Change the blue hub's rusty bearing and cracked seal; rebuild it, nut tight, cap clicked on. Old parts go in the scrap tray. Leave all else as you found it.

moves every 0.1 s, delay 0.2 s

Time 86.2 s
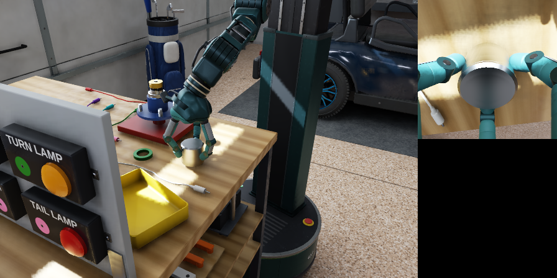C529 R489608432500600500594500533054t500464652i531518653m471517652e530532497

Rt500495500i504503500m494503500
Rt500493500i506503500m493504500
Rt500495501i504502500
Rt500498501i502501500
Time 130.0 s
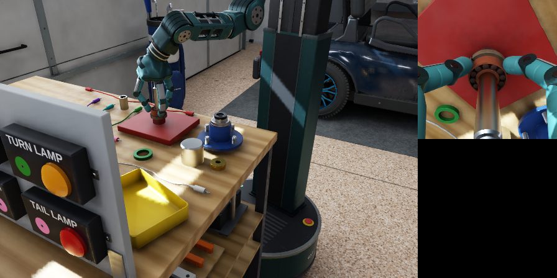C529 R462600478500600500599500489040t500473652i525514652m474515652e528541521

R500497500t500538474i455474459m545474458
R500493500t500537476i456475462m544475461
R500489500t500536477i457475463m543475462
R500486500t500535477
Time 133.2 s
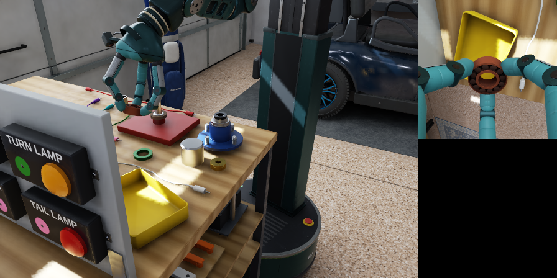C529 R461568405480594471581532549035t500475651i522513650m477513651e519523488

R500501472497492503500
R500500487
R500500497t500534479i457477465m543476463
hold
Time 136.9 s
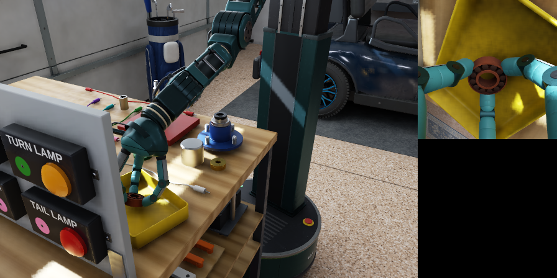C529 R461608386478590462569542559034t500475651i522513651m477513651e515544475

Rt500499500m499500500
Rt500499500i501500500m499500500
Rt500498500i501501500m499501499
hold
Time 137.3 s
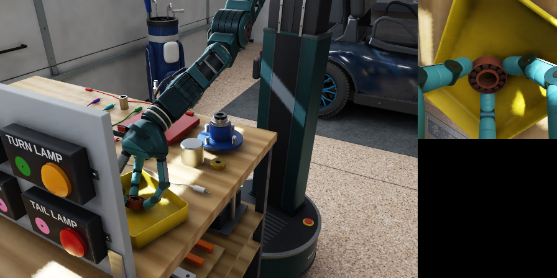C529 R461609386478590462569542559040t500473651i524514651m475514652e514543474

Ri502501500
R500495500t500498501i503502501m498501501
R500484500t500497501m498501501
R500475502499500500500t500493501i505503501m495503501
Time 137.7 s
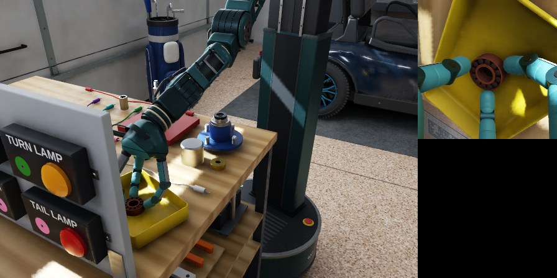C529 R461609386478590462569542559042t500471651i525514651m474515651e514543474

R500474506499501499500t500490500i508505500m492505500
R500476515500503498500t500492500
R501477529500507497500t500495500i505503500m495503500
R501478541500510497500
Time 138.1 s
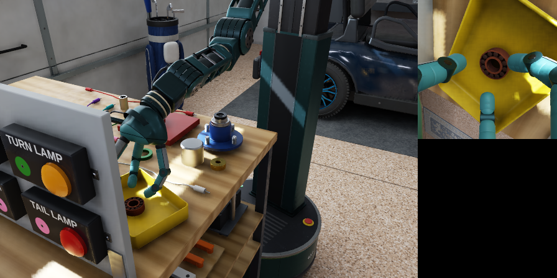C529 R461601387478590461569542559055t500464652i531518652m469518652e516550479

R501477549499511496500
R501478551499512495500
R501479552500512495500
R501480552500513495500
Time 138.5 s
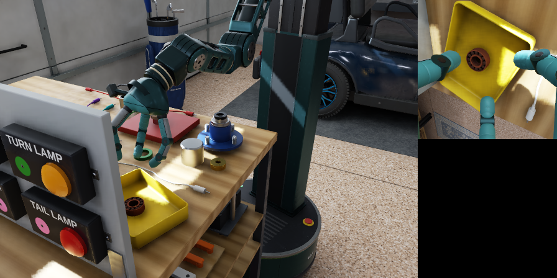C529 R462593400478590463576539551065t500459652i535520652m465520652e520561489

R500481552500513495500
R500482553500513495500
R500482553500513495500
R500483553500513495500
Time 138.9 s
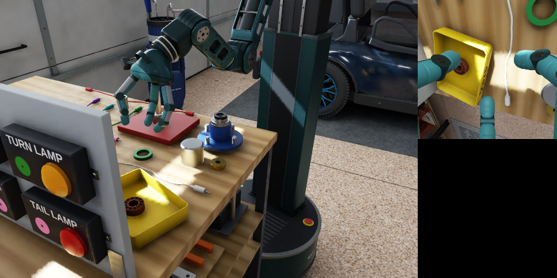C529 R463584422478591466587534536066t500459652i536521652m464521652e522569499

R500484554500513495500
R500485554500513495500
R500486554500514495500
R500487554500514495500
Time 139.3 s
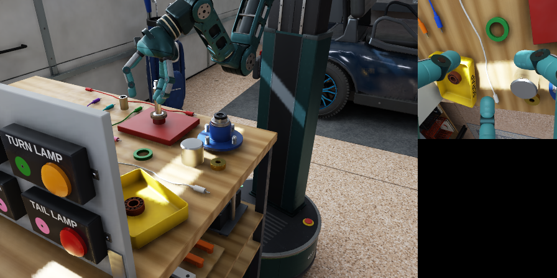C529 R463576448479593469595527517066t500459652i536521652m464521652e522573507

R499489552499513495500
R499492547499512495500
R499499535500509496500
R499503521501506498500
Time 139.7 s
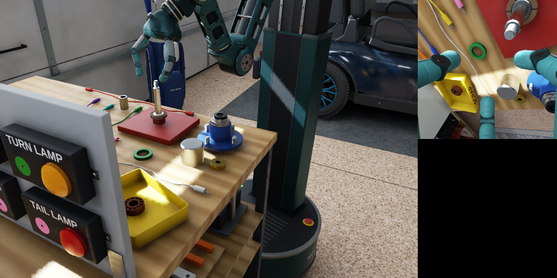C529 R464571471480594471598520499066t500459652i536521652m464521652e520574513

R499502509
hold
hold
hold
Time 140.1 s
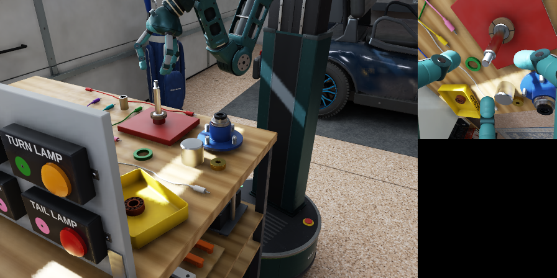C529 R464571481481594473598517490066t500459652i536521652m464521652e520575517

R500510500500500499500
R500521500
R500530500
R500534500
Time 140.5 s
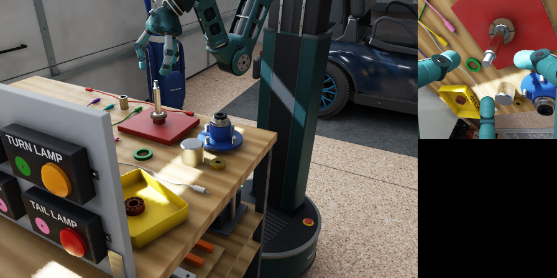C529 R464571481481594473598517490066t500459652i536521652m464521652e520576517

R500536500
R500536500
R500536500
R500535500
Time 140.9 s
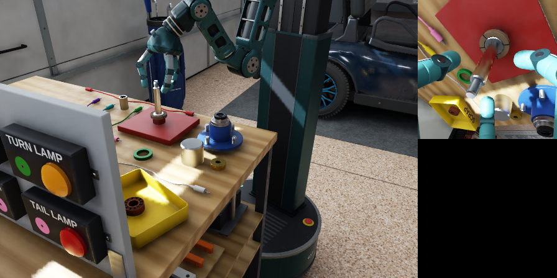C529 R464584481482595473598516490066t500459652i536521652m464521652e529580524

R500529500
R501522501
R500516501
R500511500
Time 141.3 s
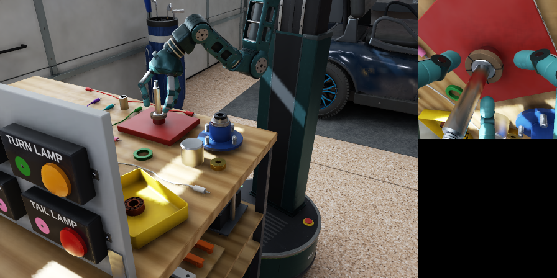C529 R464599481482595473598516490066t500459652i536521652m464521652e536582530

R500506500
hold
hold
Rt500502501i499499501m502499501
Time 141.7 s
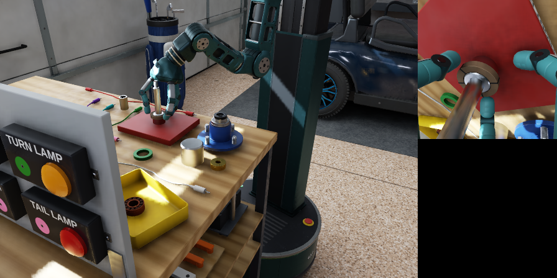C529 R464605481482595473598516490065t500459652i535520652m464521652e538582532

Rt500508500i494496500m507496500
Rt500512500i491495501m510494500
Rt500504499i496497499m505497499
Rt500510496i487493495m515492494
Rt500520492i478487489m526485488
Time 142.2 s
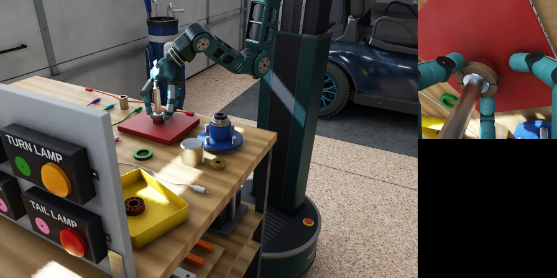C529 R464605481482595473598516490056t500464653i531518652m468519653e538582532

Rt500526489i475485486m532482483
Rt500525490i484491491m530482484
Rt500528489i486492493m533481483
hold
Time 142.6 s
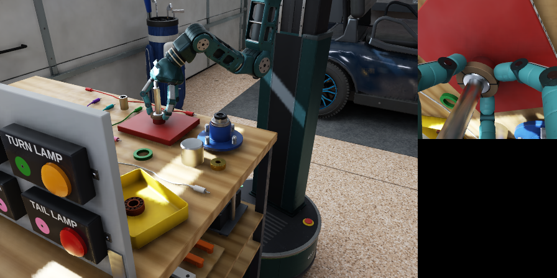C529 R464605481482594473598516490041t500466652i515509646m470517652e539582532

hold
R500496499
R500492499
R499489499
R499487499t500526489m533479482
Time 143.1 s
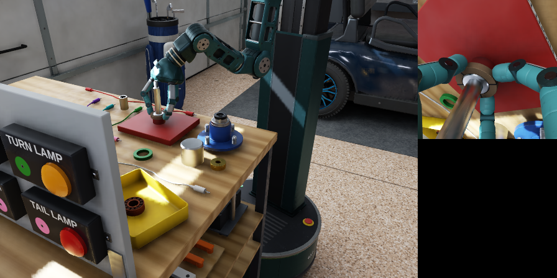C529 R464605482482595473598516490039t500467652i513507646m470518652e538582532

R500486499m533479482
R501489500i490495494m533479482
R500495500i497499499m533479482
Ri498500500m533478482
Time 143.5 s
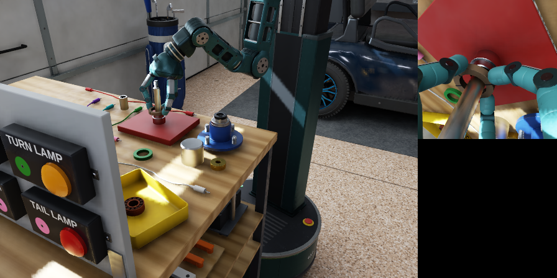C529 R464600481482595473598516490034t500468652i507504644m469518652e537582530

Rm532478482
Ri497499499m532477482
Rt499523491i499501500m529478484
R501503502t499518494i506504503m522481489
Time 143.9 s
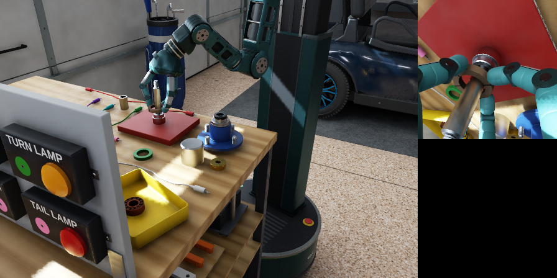C529 R464599481482595473598516490035t500468652i508505644m469518652e536582530

R501505504t499514496i510507505m517483492
R502506505t499511497i512508506m514485494
R502506504t500509497i504503501m513489495
Rt500508498i502501500m511490496
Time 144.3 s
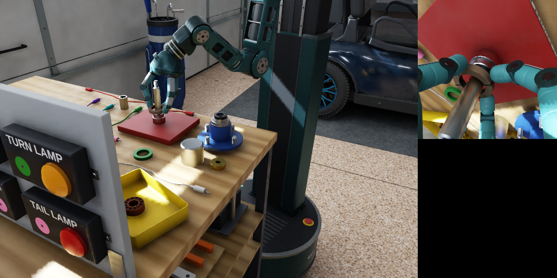C529 R464600482482595473598516490038t500467652i511506646m469518652e537582531

R500501501t500508498i501501500m510492497
Rt500507498i503502501m509492497
Rm508493497
Rt500506499i503502501m507493498
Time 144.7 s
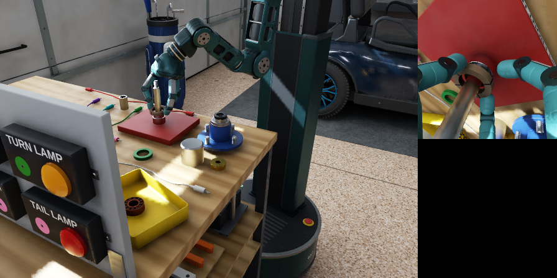C529 R465602483482595473598516490045t500465652i519511649m469518652e538582532

R501502500m507494498
R501504500t500505499m505495499
Rt500502500i499500500m502498500
Rt500500499m499500500
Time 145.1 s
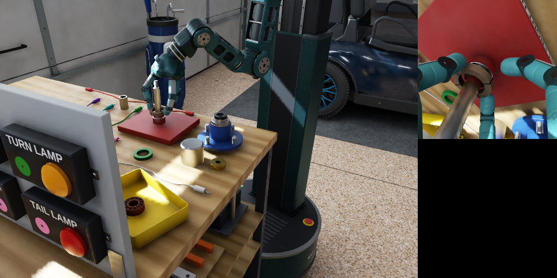C529 R465602483482595473598516490048t500465653i522513651m469518652e538582532

Rt500499500i500500499
Rt500498500i501501500m499501500
R500500500t500498500i503501500m498501500
Rt500495500i507504501m495503500
Rt500495500i512507502m494503500
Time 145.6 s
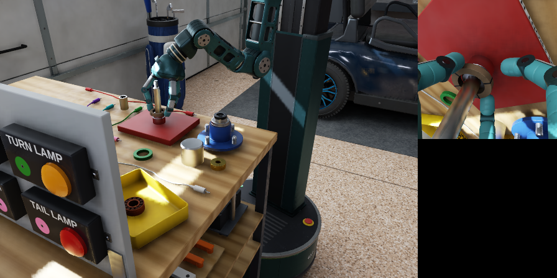C529 R465603483482595473598516490051t500463653i522513650m467519653e539582532

Ri511506502m497502500
Rm500500499
R500499500
R498495497501499499500i502501500
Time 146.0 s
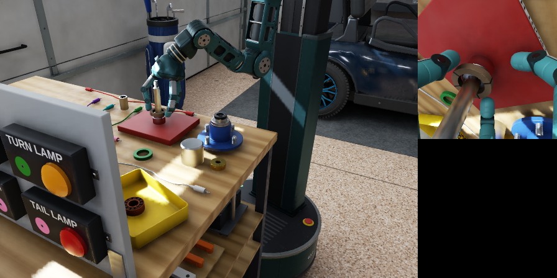C529 R465603483482595473598516490066t500458653i534519652m463522653e539582533

R497491494504498498500
R496493492508496495500
R495496492512495493500
R494497491514494492500
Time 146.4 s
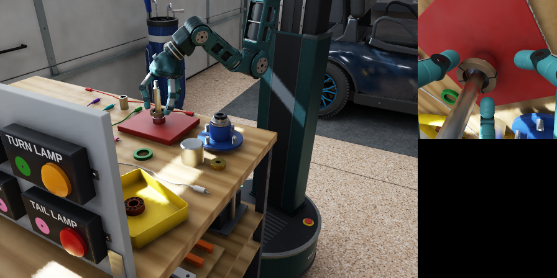C529 R464601482483595475599515492067t500458653i536521652m464521652e536582530

R494496492514493492500
R496497494511494493500
R498498496508496495500
R499499498
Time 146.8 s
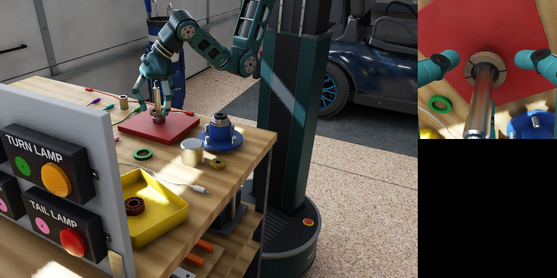C529 R462599479497600495600503503067t500458653i536521652m464521652e525578520

hold
R500500500500500500500
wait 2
R500503500500498500500
R500505500500496500500
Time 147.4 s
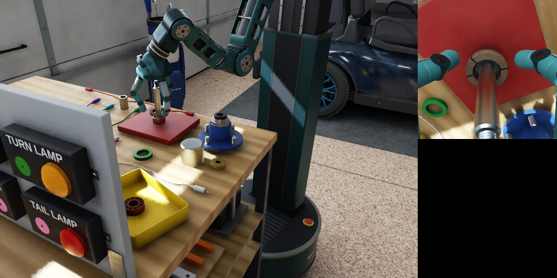C529 R462599478500600500600500506067t500458653i536521652m464521652e522576516

R500506500500495500500
R500505500500496500500t500504499i498499500m502499500
R500504500500497500500t500509499i493496500m507496500
Rt500512500i490494500m510494500
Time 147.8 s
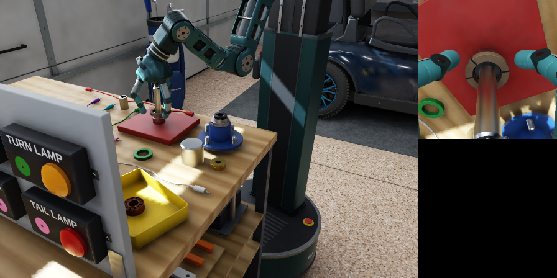C529 R462601478500600500599500511067t500458653i536521652m464521652e522576517

R500501500t500510500i491495500m510494500
Rt500504499i494497498m505497499
Rt500508497i488493495m510494496
Rt500514494i481489491m517490492
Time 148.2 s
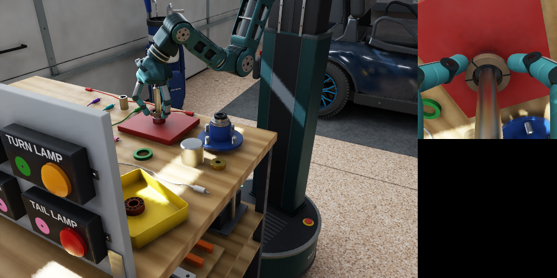C529 R462602478500600500599500513049t500468652i529517652m471517652e523577518

Rt500515494m517490492
R500499500i481489492
R500497500
R500493500
R500490500
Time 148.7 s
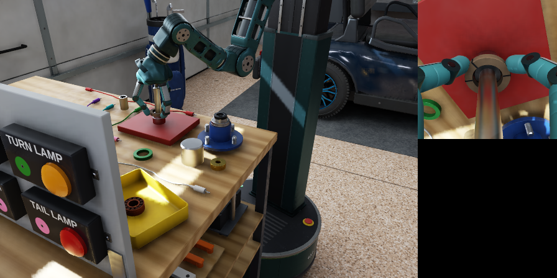C529 R462602478500600500599500513044t500470651i527516651m474515651e523577518

R500488500
R500488500
R500492500
hold
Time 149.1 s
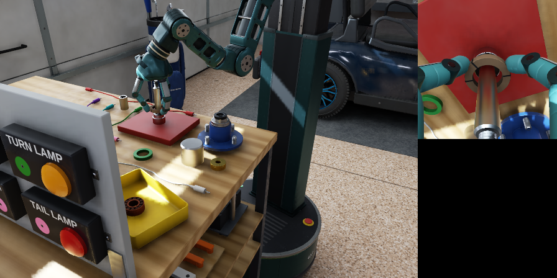C529 R462598478500600500599500513044t500470651i527516651m474515651e522576517

hold
hold
R500489500
R500477500
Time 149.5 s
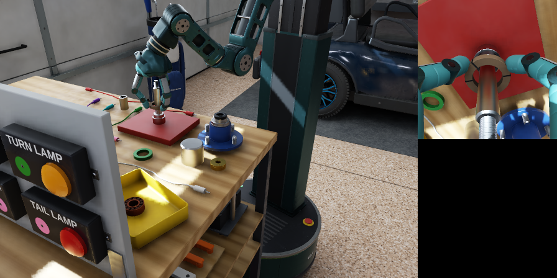C529 R462596478500600500599500513044t500470651i527516651m474515651e521575516

R500468500
R500465500
R500464500
R500465499
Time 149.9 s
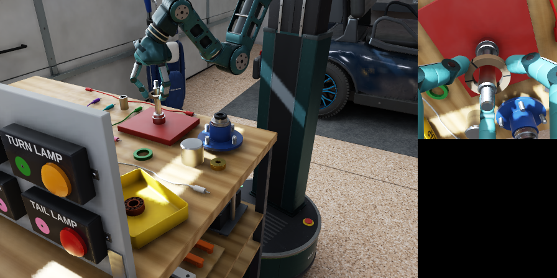C529 R462588478500600500599500513044t500470651i527516651m474515651e517573513

R499471496
R497480491499498500500
R494491479497496501500
R492499466495493502500
